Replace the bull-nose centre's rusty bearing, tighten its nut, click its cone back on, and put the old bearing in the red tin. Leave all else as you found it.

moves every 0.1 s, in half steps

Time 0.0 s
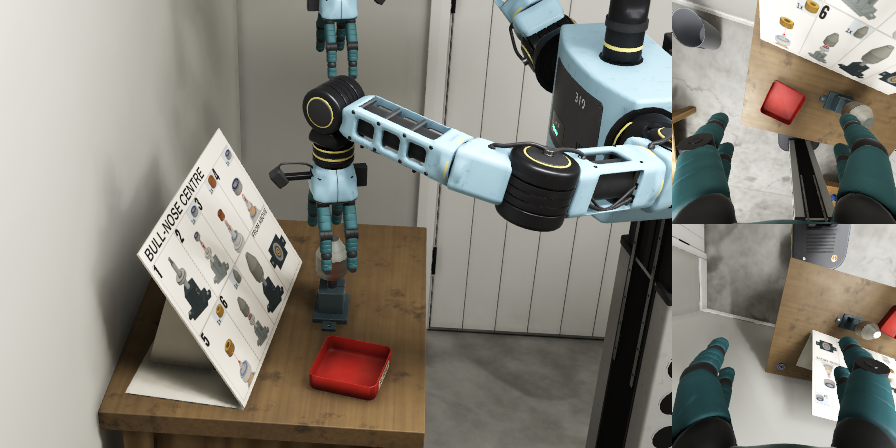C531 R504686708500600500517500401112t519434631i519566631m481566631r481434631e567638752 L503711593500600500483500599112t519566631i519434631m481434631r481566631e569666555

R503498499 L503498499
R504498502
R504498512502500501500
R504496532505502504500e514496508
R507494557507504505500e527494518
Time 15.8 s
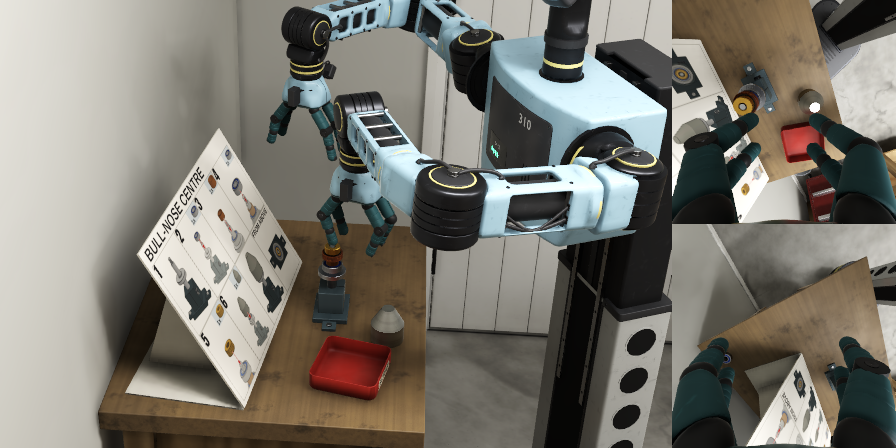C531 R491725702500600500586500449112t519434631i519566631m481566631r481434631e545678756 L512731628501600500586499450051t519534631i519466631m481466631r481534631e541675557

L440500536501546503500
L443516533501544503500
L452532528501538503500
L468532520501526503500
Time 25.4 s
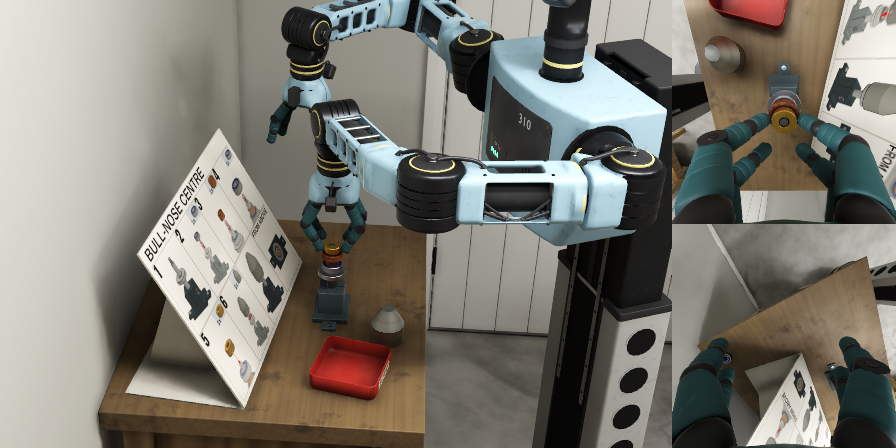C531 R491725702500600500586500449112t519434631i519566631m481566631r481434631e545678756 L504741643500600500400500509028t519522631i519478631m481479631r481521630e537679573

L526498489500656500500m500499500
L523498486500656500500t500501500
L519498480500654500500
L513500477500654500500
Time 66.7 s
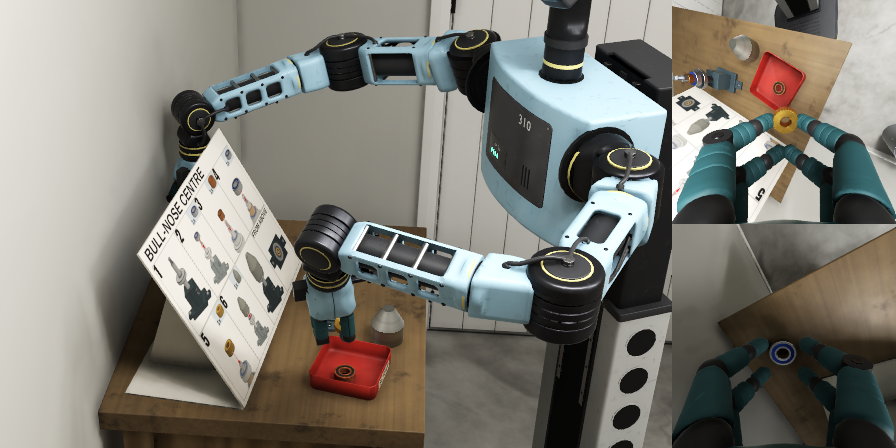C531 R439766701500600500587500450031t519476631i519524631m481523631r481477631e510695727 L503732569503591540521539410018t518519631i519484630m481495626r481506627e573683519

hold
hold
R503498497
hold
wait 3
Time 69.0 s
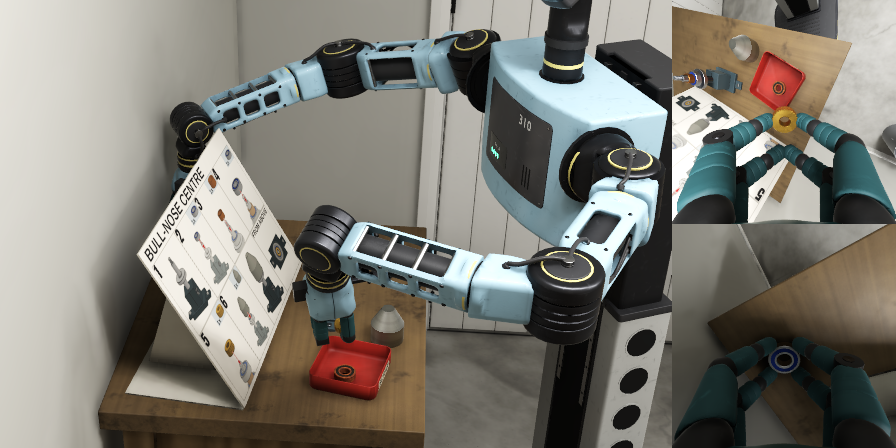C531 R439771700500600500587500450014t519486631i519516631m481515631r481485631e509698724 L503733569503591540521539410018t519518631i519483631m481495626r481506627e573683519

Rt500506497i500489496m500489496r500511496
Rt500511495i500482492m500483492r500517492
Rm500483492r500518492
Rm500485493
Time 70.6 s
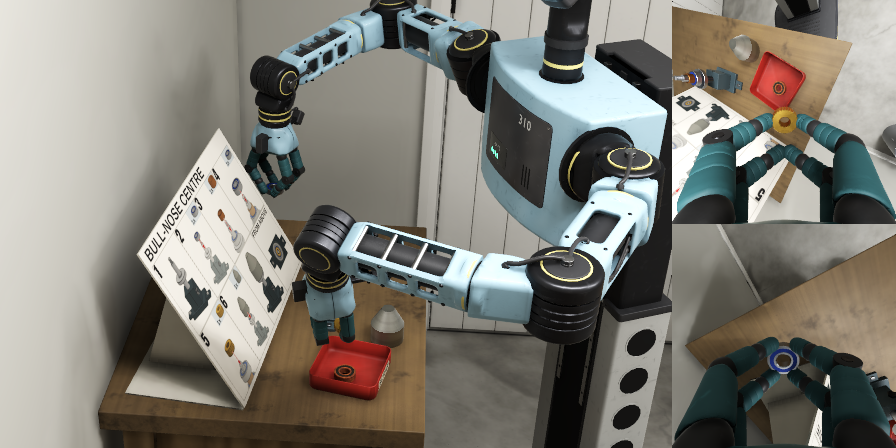C531 R478746699499600500587501450010t519487630i519514630m481511629r481488629e533684751 L503733569503591540521539410018t518518631i519483631m481495626r481506627e573683519

R603444410 Li501525488
R583452391
R567458378i501483492m501488495e435514458
R552462368
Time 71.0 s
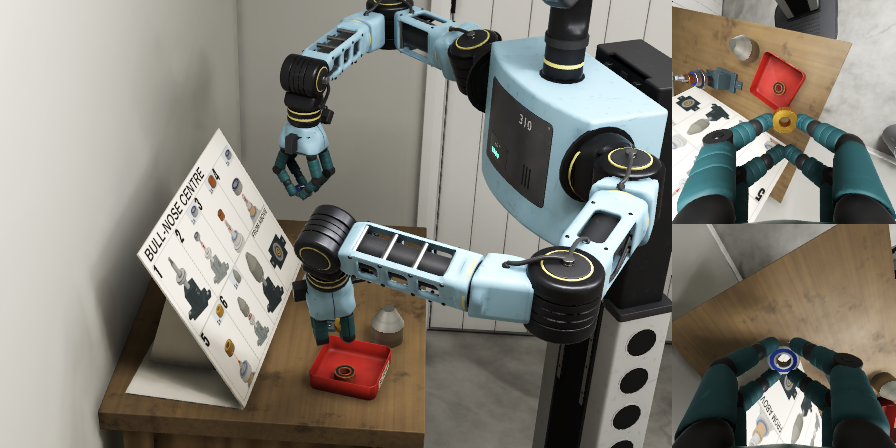C531 R491739682499600500587501450010t519487630i519514630m481511629r481488629e531684749 L503732569503591540521539410018t518518631i519483631m481495626r481506627e573683519

R545464363
R542468359
R542472359
R542478359
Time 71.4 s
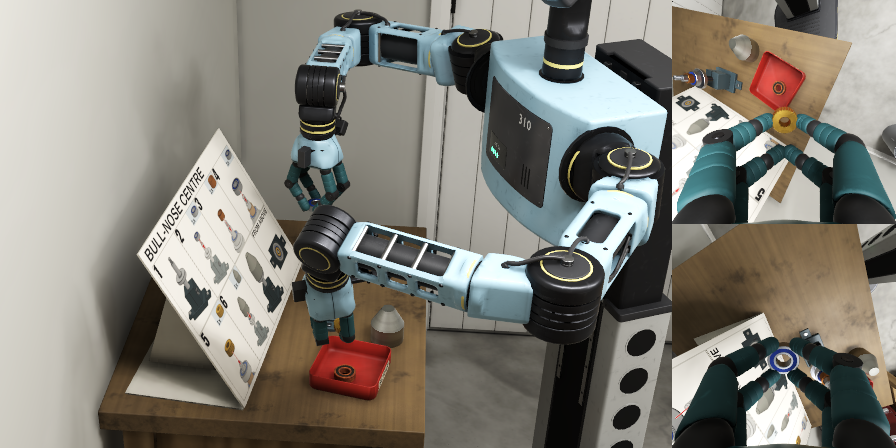C531 R497734660500600501587500450010t519487630i519513630m481511629r481488629e515687736 L503733569503591540521539410018t518518631i519483631m481495626r481506627e573683519

R541488361
R538504375
R531520396i501483492m501488495r501514493
R522522431e474510436
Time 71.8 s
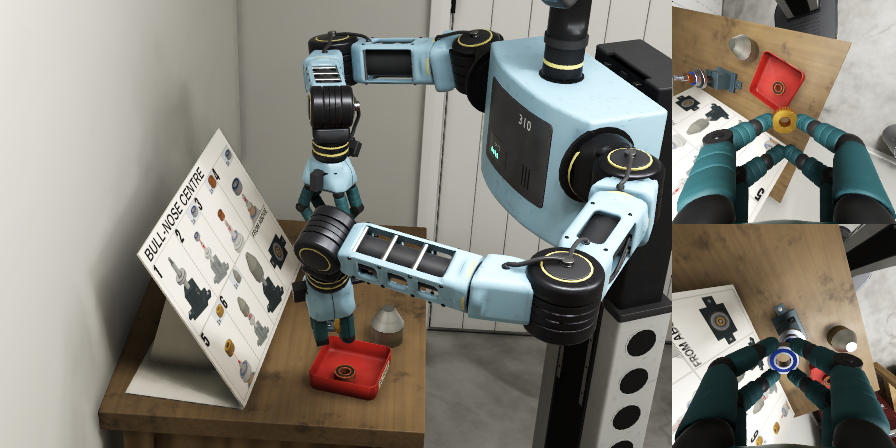C531 R502734642500600501587500450010t519487630i519513630m481511629r481488629e504691717 L503733569503591540521539410018t518518631i519483631m481495626r481506627e573683519

hold
hold
Ri501483493m501488495r501514494
hold
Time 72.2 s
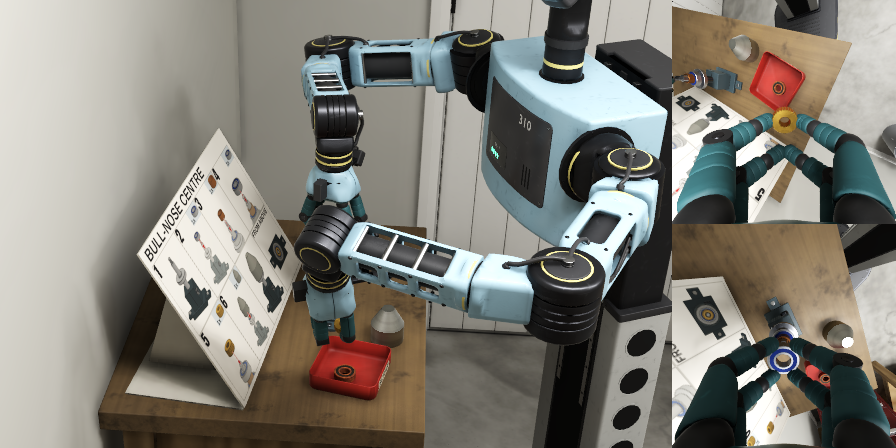C531 R504736638500600500587500450010t519487630i519514630m481511629r481488629e503691713 L503732569503591540521539410018t518518631i519483631m481495626r481506627e573683519

hold
Ri501483492m501488495r501514494
Ri501483492m501488495r501514494
Ri501483492m501488495r501514493
R501500503i501483492m501488495r501515493
Ri501483492m501488495r501515493
Ri501483492m501488495r501514494
Ri501483492m501488495r501514494
R503498503i502483492m502488495r502514494
Rt498509496i502483492m502489495r502514493
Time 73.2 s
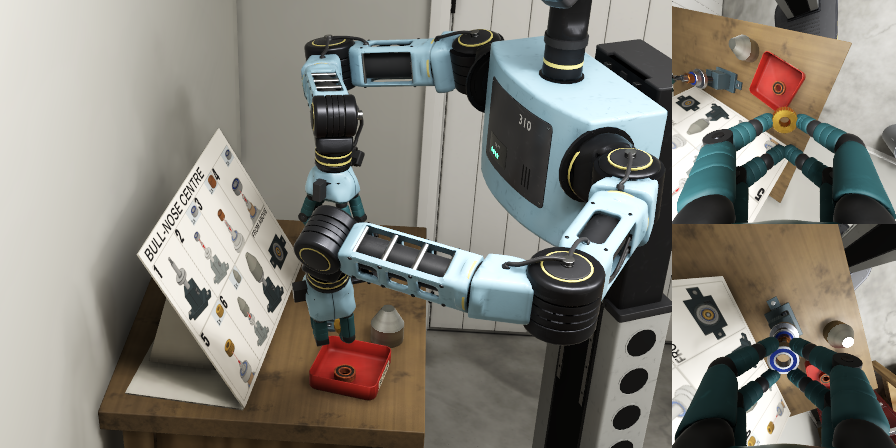C531 R503737638500600500587500450010t519487630i519513630m481511629r481488629e503691714 L503733569503591540521539410018t518518631i519483631m481495626r481506627e573683519

Ri502483492m502489495r502515493
R502502501i502483492m502489495r502515493
R502506501i502483492m502488495r502514494
R502510501i502483492m502488495r502514494
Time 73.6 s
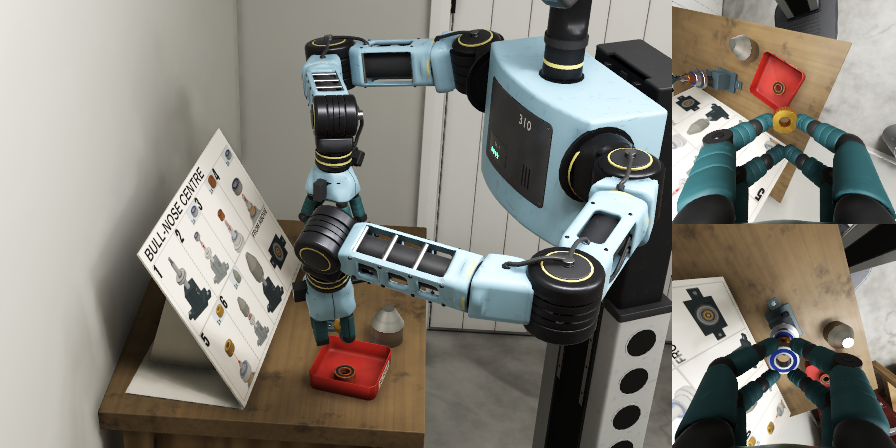C531 R503737638500600500587500450010t519487630i519513630m481511629r481488629e503691714 L503733569503591540521539410018t518518631i519483631m481495626r481506627e573683519

R504514502i502483492m502488495r502514494
R504514502i502483492m502488495r502514494
R504516502i502483492m502488495r502514494
R502514501i502483492m502488495r502514494
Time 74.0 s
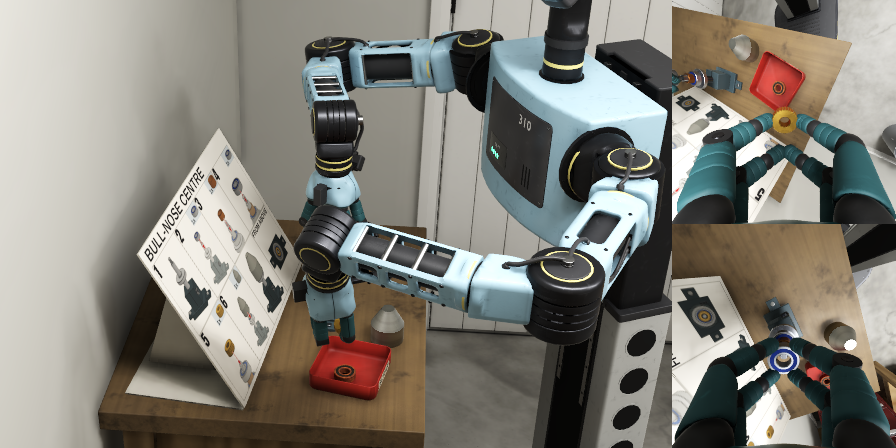C531 R504739638500600500587500450010t519487630i519513630m481511629r481488629e503692714 L503733569503591540521539410018t518518631i519483631m481495626r481506627e573683519

R502514501i502483492m502488495r502514494
R502514501i502483492m502488495r502514494
R502514501i502483492m502488495r502514494
R502514501i502483492m502488495r502514494
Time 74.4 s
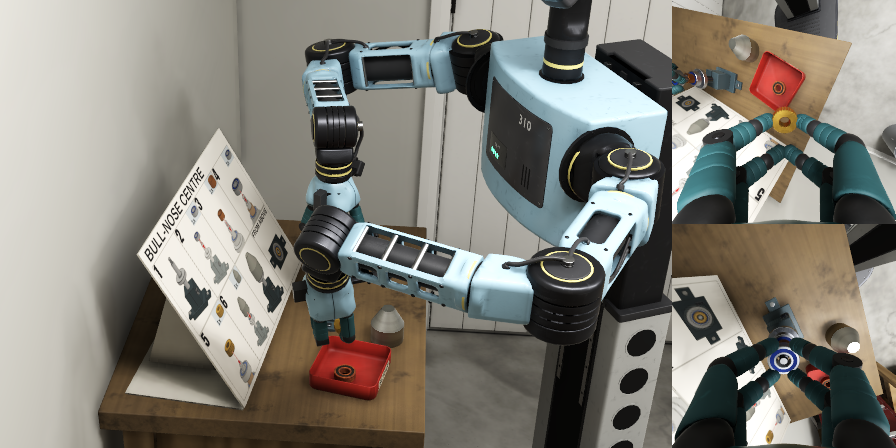C531 R504741638500600500587500450010t519487630i519513630m481511629r481488629e503693714 L503733569503591540521539410018t518518631i519483631m481495626r481506627e573683519

R502514501i502483492m502488495r502514494
R502514501i502483492m502488495r502514494
R501512503i502483492m502488495r502514494
Ri502483492m502488495r502514494
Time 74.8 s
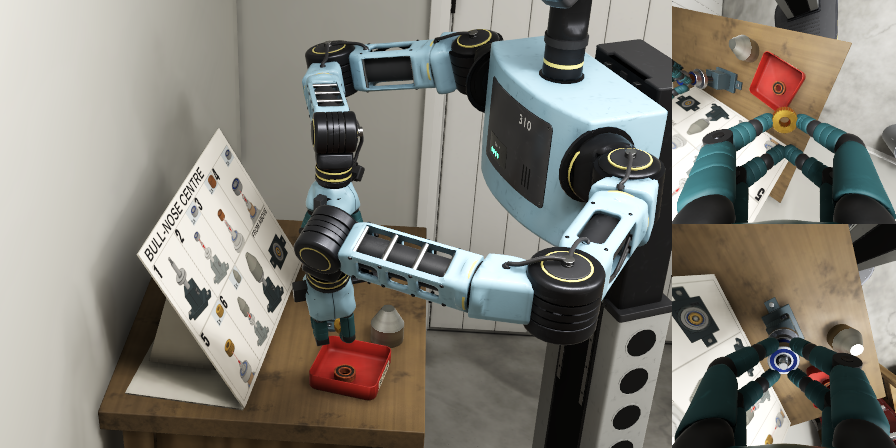C531 R504744638500600500587500450010t519487630i519513630m481511629r481488629e504694714 L503733569503591540521539410018t518518631i519483631m481495626r481506627e573683519

Ri502483492m502488495r502514494
Ri502483492m502488495r502514494
Ri502483492m502488495r502514494
Ri502483492m502488495r502514494
Rt499508497i502484492m502489495r502513494
Rt500503499i501493497m501495498r501506498
Rt500499500i500501500m500501500r500499500
Rt500497500i500502500m500503500r500497500
Rt500496500i500504500m500504500r500496500
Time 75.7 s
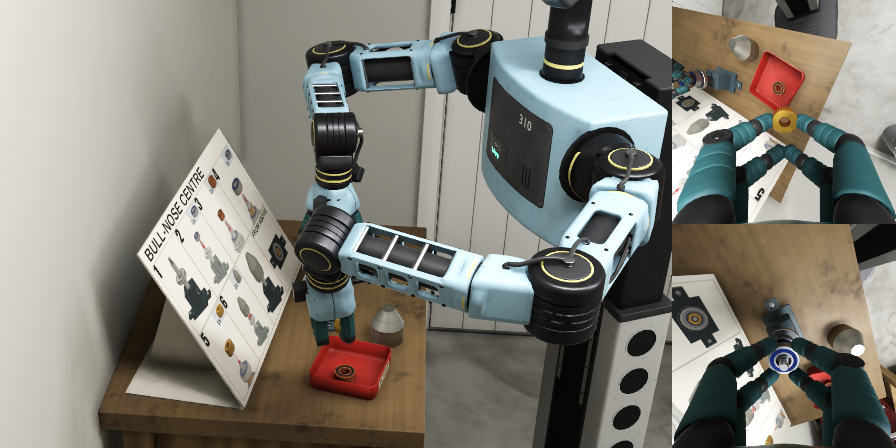C531 R504744638500600500587500450014t519486630i519516630m481513630r481486630e504694714 L503733569503591540521539410018t518518631i519483631m481495626r481506627e573683519

Rt499492501i500507501m500509501r500492501
Rt499491501i500508501m500511501r500490501
R504500502i500506501m500508501r500491501
R504498502t500497501i500503501m500504501r500496501
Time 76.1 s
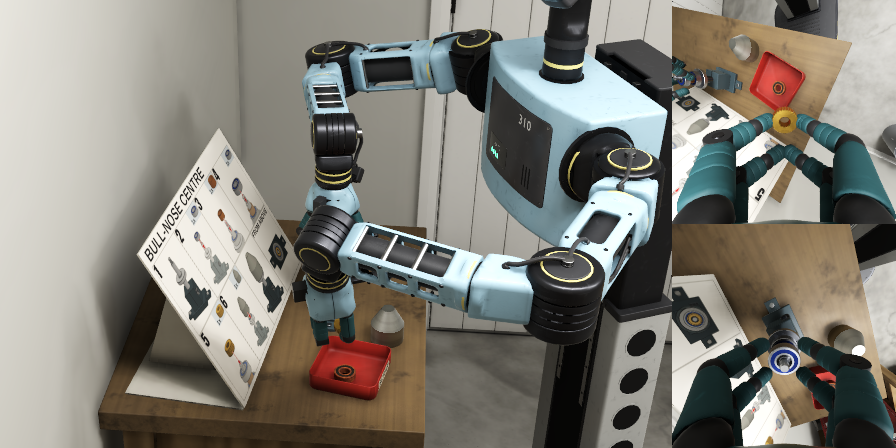C531 R504745638500600500587500450030t518477631i519523631m481523631r481478630e504694714 L503733569503591540521539410018t518518631i519483631m481495626r481506627e573683519

R502476501i500501500 L501498530496500500500
R502444501t500501500 L498498573487500499500
R499420519 L496498611480500501500
R493412543 L496498632478500502500
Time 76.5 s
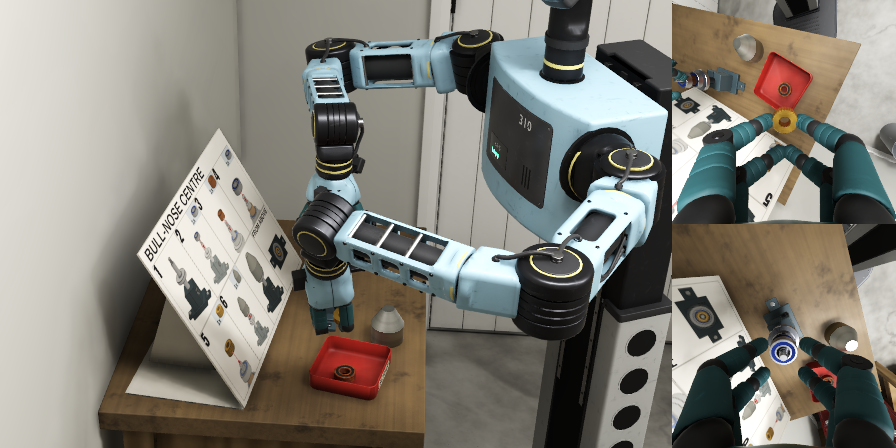C531 R504738638500600500587500450031t518476631i519524631m481524631r481476631e503692714 L502733577503593536521534408018t518518631i519483631m481495626r481506627e568682522

R487430579 L495498640477500504500
R482452609 L496498643477500504500
R479472632 L497498641477500504500
R476482644 L497498641477500504500
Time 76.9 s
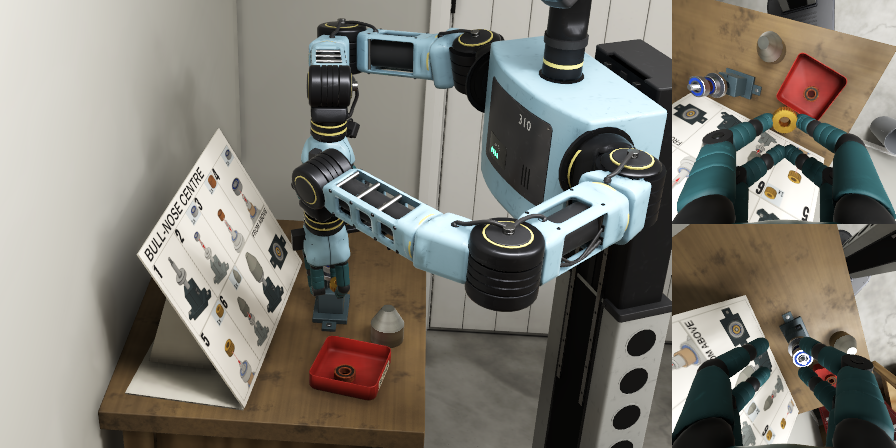C531 R501729652500600499587500450031t518477631i519524631m481524631r481476631e509687728 L501733599502597523520522405018t518518631i519483631m481495626r481506627e555679533

R475488647 L497498639477500504500
R477488648 L497498639477500504500
R477488648 L496498637477500504500
R477488648 L497500635477500504500
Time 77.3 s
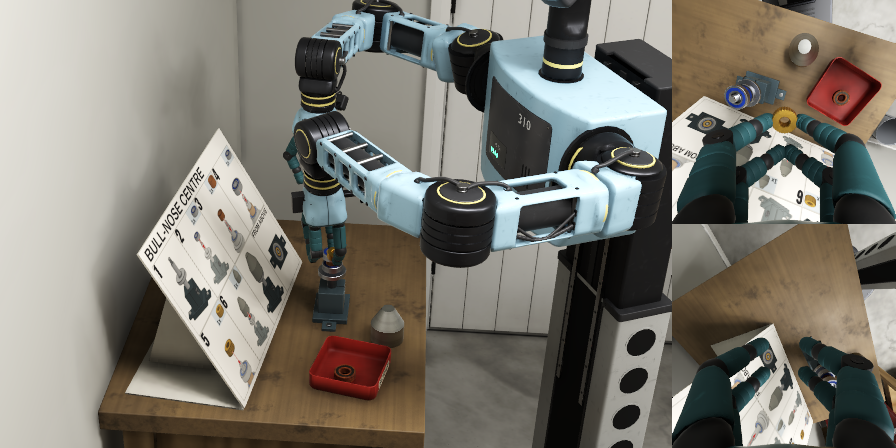C531 R496727676500600499587499450031t518477631i519524631m481524631r481476631e525683746 L500733621501599510520510403018t518518631i519483631m481495626r481506627e543676552

R475488647 L498512616480500502500
R475486645 L500528586486500503500
R482488614 L501530550492500503500
R492492568 L502522522
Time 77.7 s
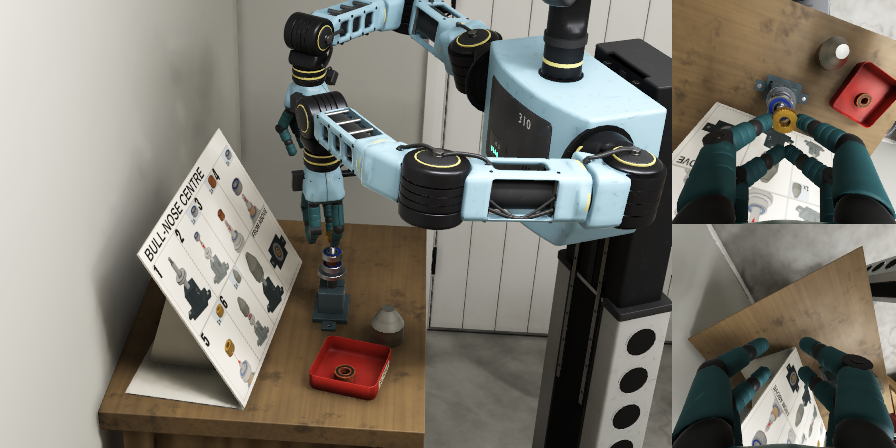C531 R492725698500600499587499450031t518477631i519524631m481524631r481476631e542678755 L499736637501600500520500402018t518518631i519483631m481495626r481506627e538676570

hold
hold
hold
hold
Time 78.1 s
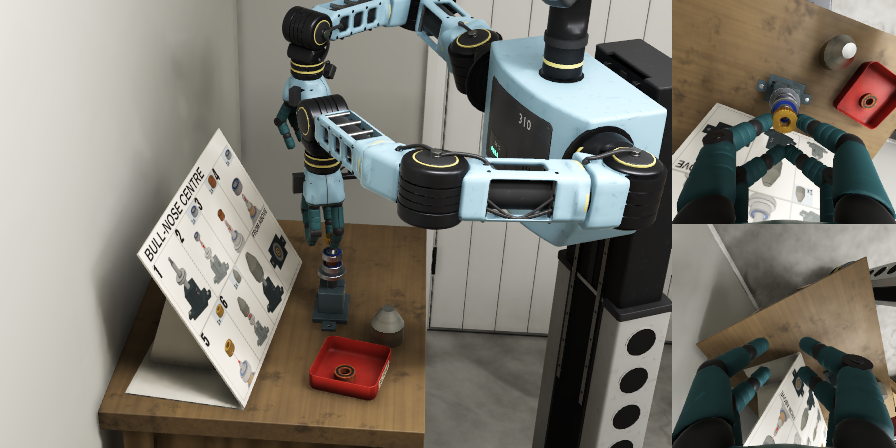C531 R491725702500600500587500450031t518477631i519524631m481524631r481476631e545677756 L499737637500600500520500402018t518518631i519483631m481495626r481506627e538676571

hold
hold
R503498497 L503498497
R504498495 L503498493
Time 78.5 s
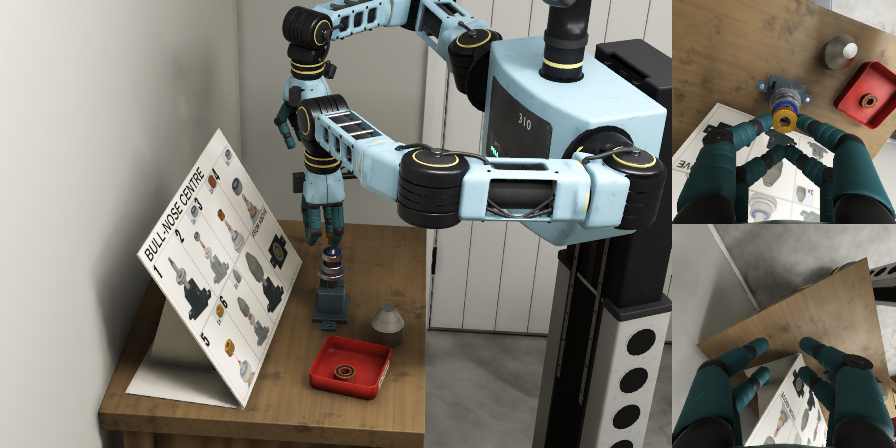C531 R491725702500600500587500450031t518477631i519524631m481524631r481476631e545677756 L499737638500600500520500402018t518518631i519483631m481495626r481506627e538676571

hold
hold
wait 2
R503498499 L504500500
L504504500
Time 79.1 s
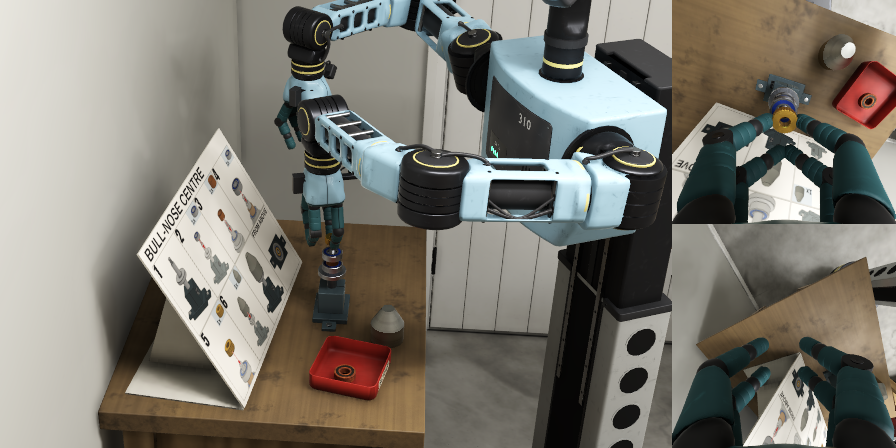C531 R492725702500600500587500450031t518477631i519524631m481524631r481476631e545677756 L499737637500600500520500402018t518518631i519483631m481495626r481506627e538676570

L504508500
L503512499
L503512499
L503512499
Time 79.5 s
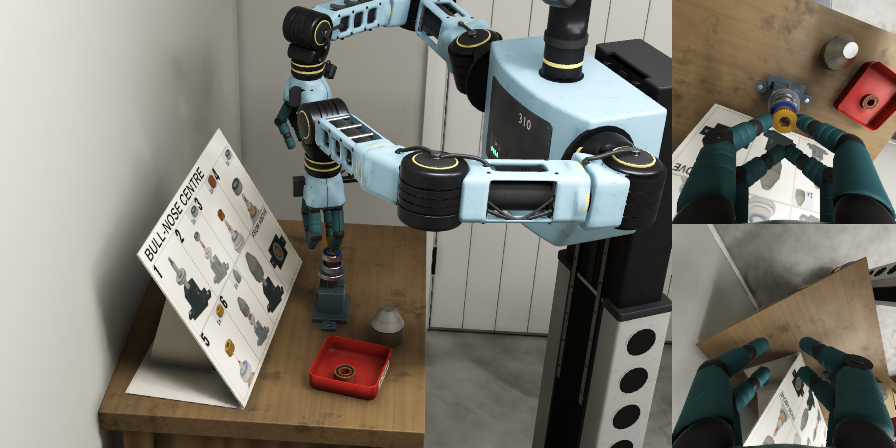C531 R491725702500600500587500450031t518477631i519524631m481524631r481476631e545677756 L499739637500600500520500402018t518518631i519483631m481495626r481506627e538677571

L503512499
L503512499
L504512500
hold
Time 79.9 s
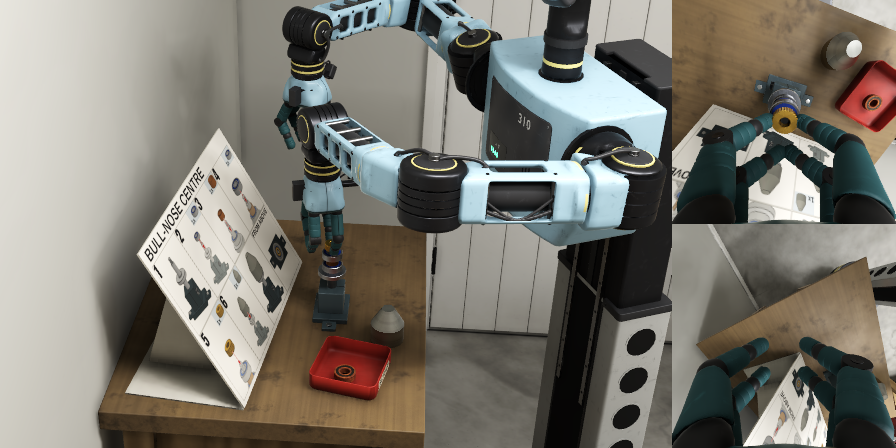C531 R491725702500600500587500450031t518477631i519524631m481524631r481476631e545677756 L499741637500600500520500402018t518518631i519483631m481495626r481506627e537678571

L503498499
hold
L503498499
hold
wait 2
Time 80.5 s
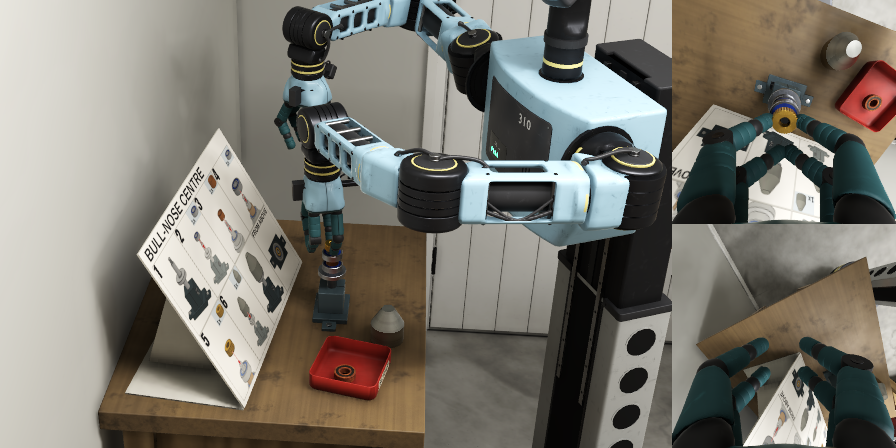C531 R491725702500600500587500450031t518477631i519524631m481524631r481476631e545677756 L499741637500600500520500402018t518518631i519483631m481495626r481506627e538678571

L504500506500550500500
L506500513500598500500
L507500520500640500500
L513500522500654500500
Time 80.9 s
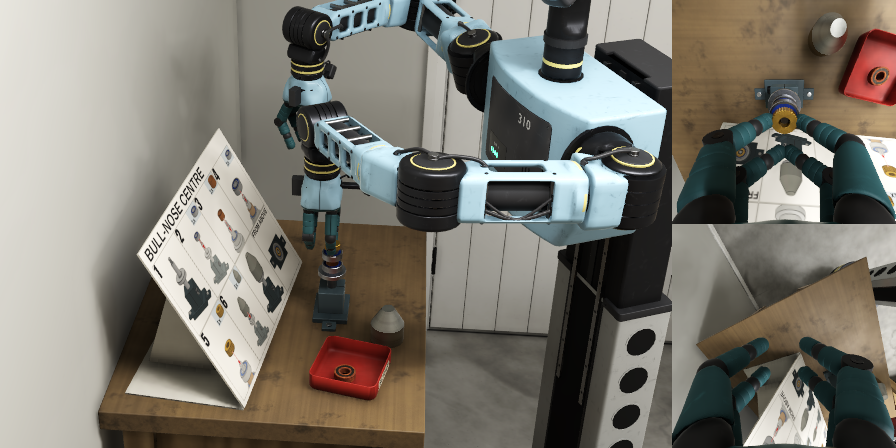C531 R491725702500600500587500450031t518477631i519524631m481524631r481476631e545677756 L499741639500600500481500402018t518518630i519483631m481495626r481506627e537678572

L518500520500660500500
L522500515500662500500
L525500512500662500500
L527500507500662500500
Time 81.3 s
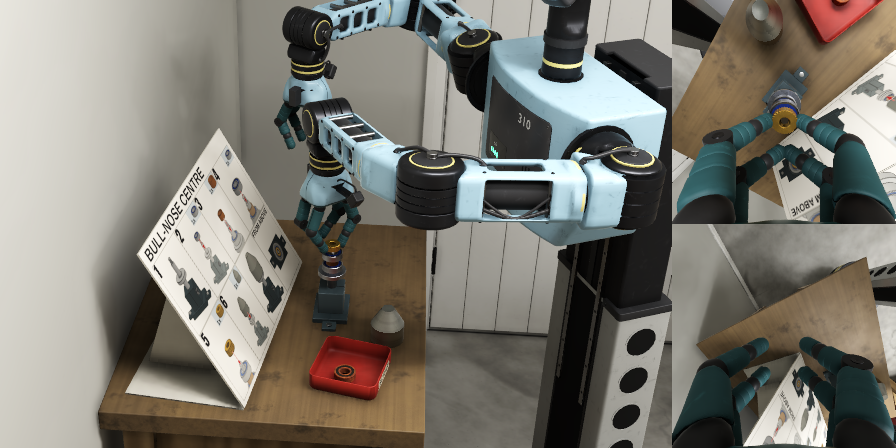C531 R491725702500600500587500450031t518477631i519524631m481524631r481476631e545677756 L502741642500600500412500452018t518518631i519483631m481495626r481506627e537679574

L528500501500662500500
L528500496500662500500
L528500490500662500500
L525500486500662500500
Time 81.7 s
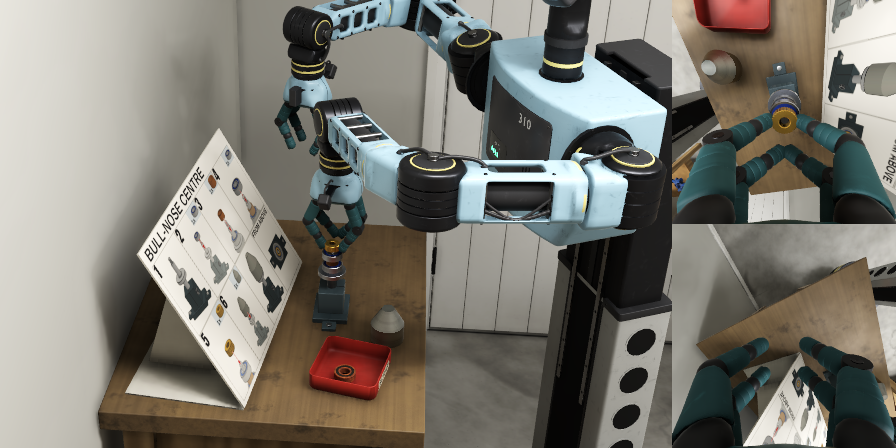C531 R492725702500600500587500450031t518477631i519524631m481524631r481476631e545677756 L506741642500600500407500537018t518518631i519483631m481495626r481506627e537679573

L521500480500662500500
L518500477501662498500
L512500475501660498500
L506500474500662500500
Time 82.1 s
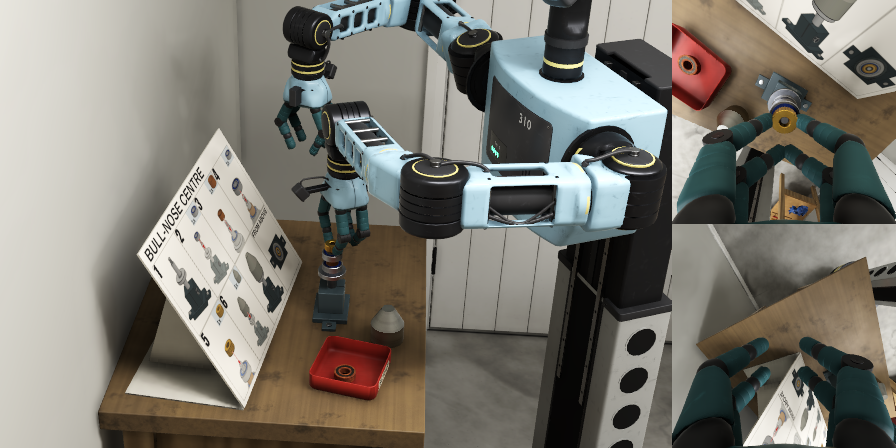C531 R492725702500600500587500450031t518477631i519524631m481524631r481476631e545677756 L508741639500600500470500595018t518518631i519483631m481495626r481506627e538679569

L500500474500662500500
L495500474500662500500
L490500477500662500500
L487500480500662500500
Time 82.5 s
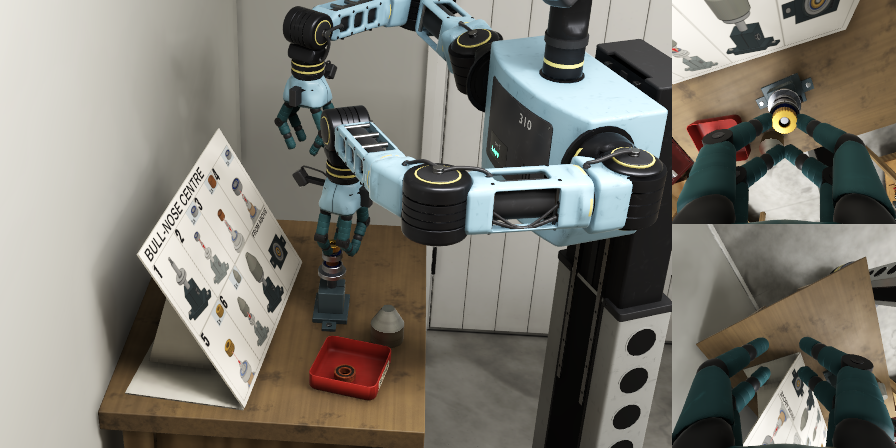C531 R492725702500600500587500450031t518477631i519524631m481524631r481476631e545677756 L508741635500600500555500584018t518518630i519483631m481495626r481506627e538679565

L483500484500662500500
L480500490500662500500
L478500495500662500500
L478500500500662500500
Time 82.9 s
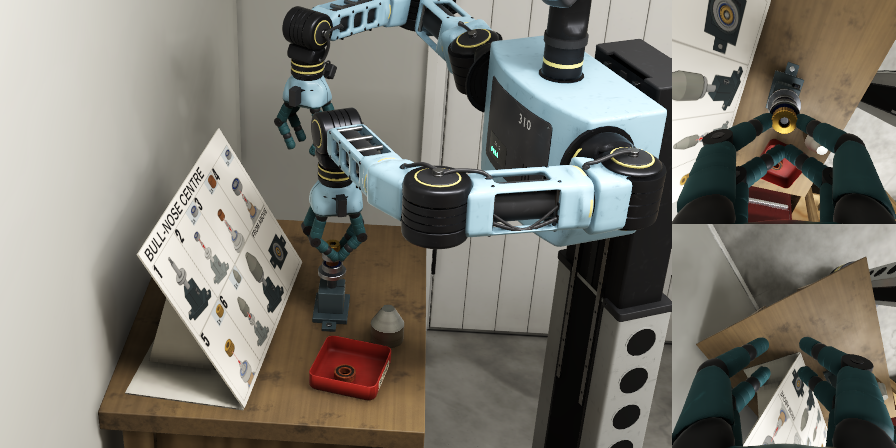C531 R491725702500600500587500450031t518477631i519524631m481524631r481476631e545677756 L504741633500600500599500511018t518518630i519483631m481495626r481506627e539680565

L478500506500662500500
L481500510499654502500
L490500509499614502500
L496500505
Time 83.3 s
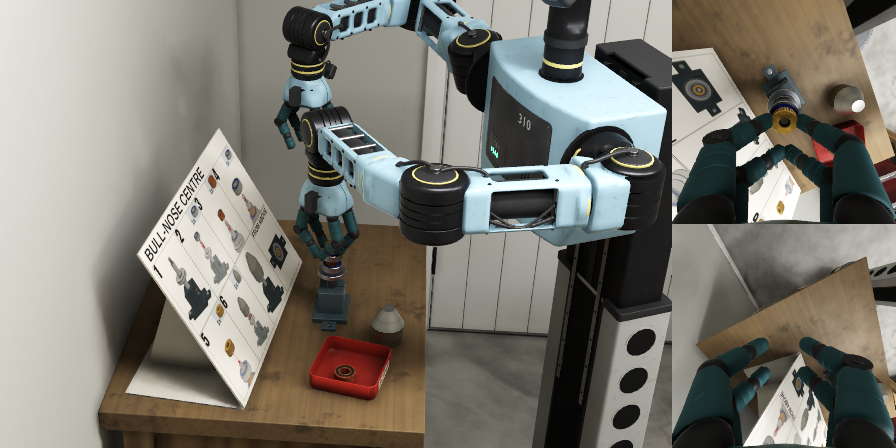C531 R491725702500600500587500450031t518477631i519524631m481524631r481476631e545677756 L501741635500600500575500434018t518518630i519483631m481495626r481506627e538680568

hold
hold
hold
hold
L505500498500496500500t500488495i500520491m500509495r500491495
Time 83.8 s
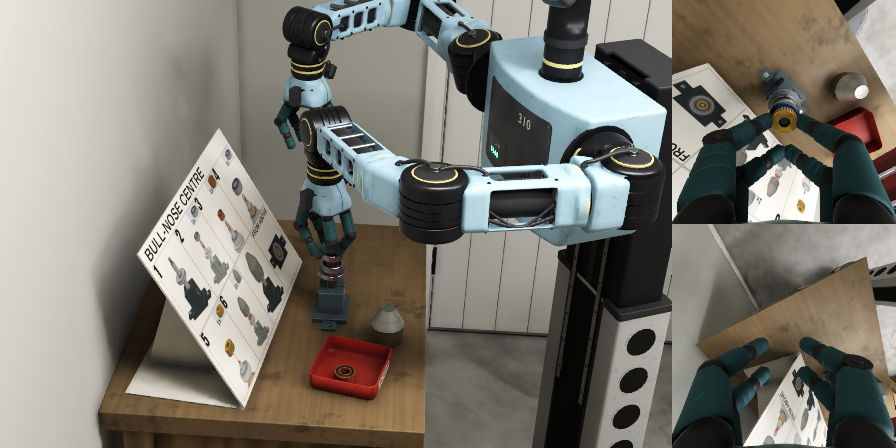C531 R491725702500600500587500450031t518477631i519524631m481524631r481476631e545677756 L500741635500600500567500426018t518518630i519483631m481495626r481506627e538680568

L505500498500490500500t500496499i500507498m500503499r500497499
L506500496500474500500t500501500i500499500m500499500r500501500
L509500493500454500500t500503500i500497500m500497500r500503500
L515500491500418500500t500504500i500496500m500496500r500504500
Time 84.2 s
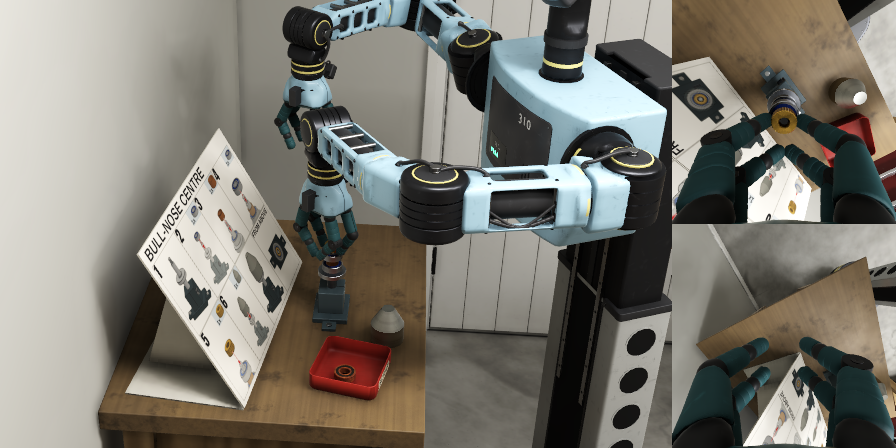C531 R492725702500600500587500450031t518477631i519524631m481524631r481476631e545677756 L501741635500600500575500434023t518520631i519480631m481493627r481508627e538680568

L519500490500384500500
L525498493500360500500t500501500
L526498495500350500500m500493502r500506501
L528498501500346500500m500491503r500508502
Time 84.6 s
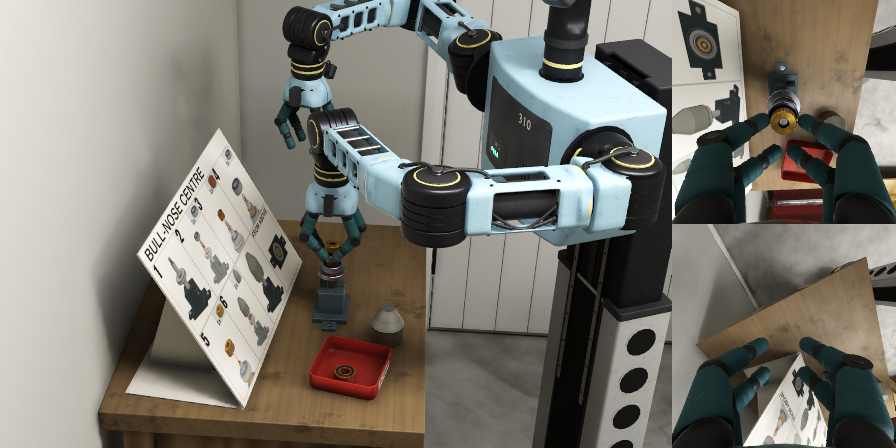C531 R491725702500600500587500450031t518477631i519524631m481524631r481476631e545677756 L504741633500600500600500496028t518522631i519478631m481490627r481512628e538680565

L526498504500344500500m500490503r500509503
L524498510499344502500t501500500m500492502
L522498515499344502500r500505502
L518500518500344500500m500496501
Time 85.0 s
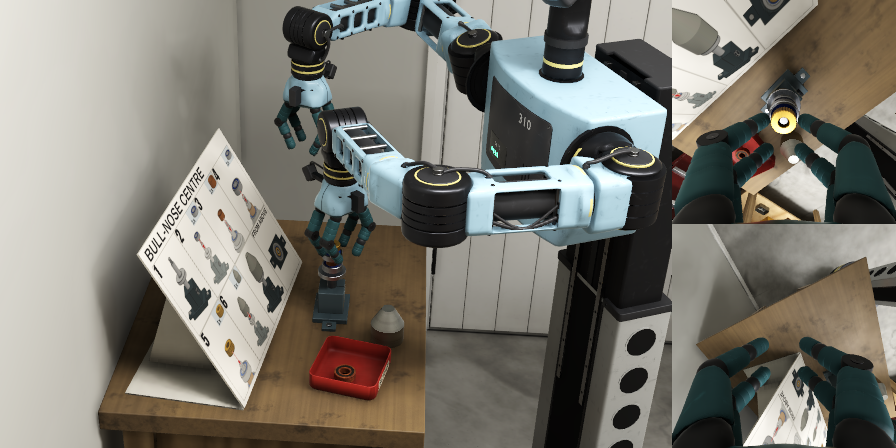C531 R492725702500600500587500450031t518477631i519524631m481524631r481476631e545677756 L507741635500600500569500573028t519522631i519478631m481480630r481520630e538679565

L513500520500344500500
L508500523500344500500
L504498523500344500500
L497498523499344502500
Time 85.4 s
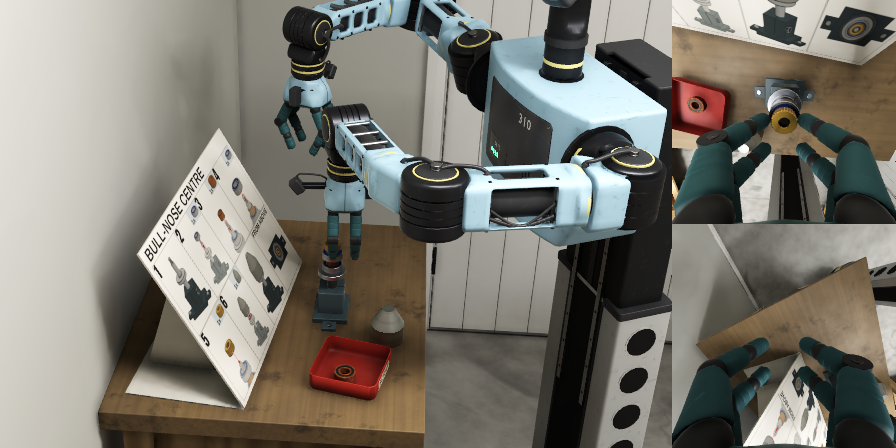C531 R491725702500600500587500450031t518477631i519524631m481524631r481476631e545677756 L509741638500600500490500600028t519522631i519478631m481478631r481522631e538679568

L494498521499344502500
L488498519499344502500
L485498516501346503500
L481498510501346503500
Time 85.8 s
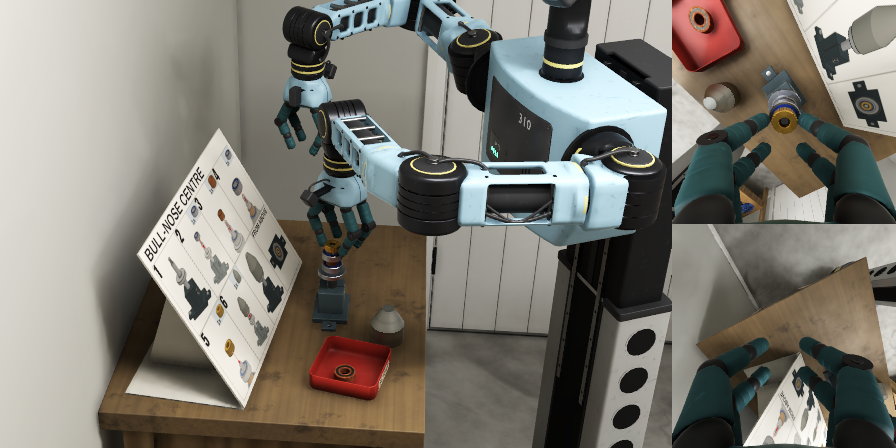C531 R491725702500600500587500450031t518477631i519524631m481524631r481476631e545677756 L507741642500600499419500558028t519522631i519478631m481478631r481522631e537679572

L480498507502344501500
L478498500500344500500
L478498495500344500500
L480500490500344500500
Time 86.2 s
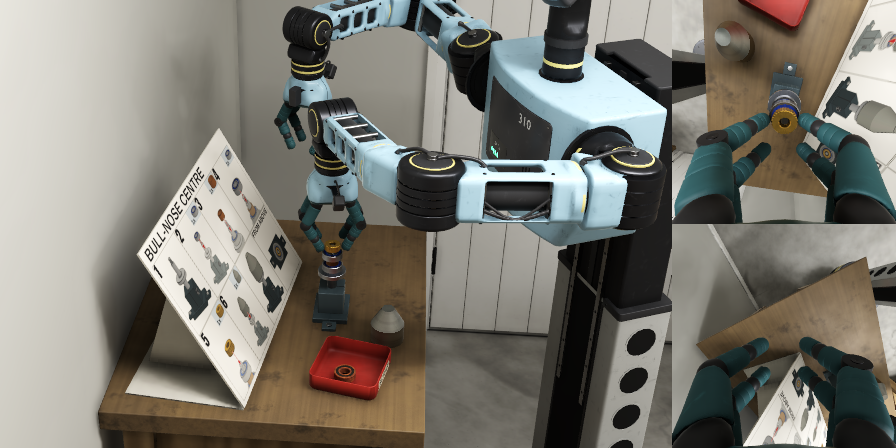C531 R491725702500600500587500450031t518477631i519524631m481524631r481476631e545677756 L503741642500600500403500477028t519522631i519478631m481478631r481522631e537679574

L482500486499344502500
L486498481499344502500
L489498478499344502500
L495498476502346501500
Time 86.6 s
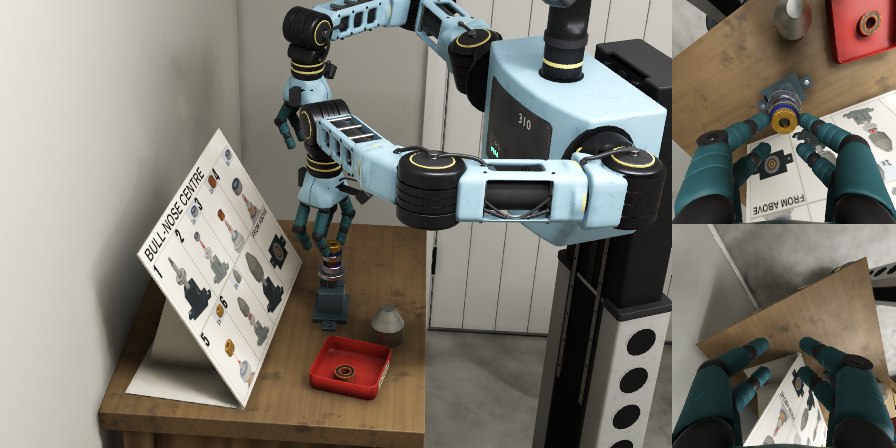C531 R491725702500600500587500450031t518477631i519524631m481524631r481476631e545677756 L500741640500600500453500412028t519522631i519478631m481478631r481522631e537678574

L497498475502352501500
L501498481500392500500
L503498488500438500500
L502500494500474500500
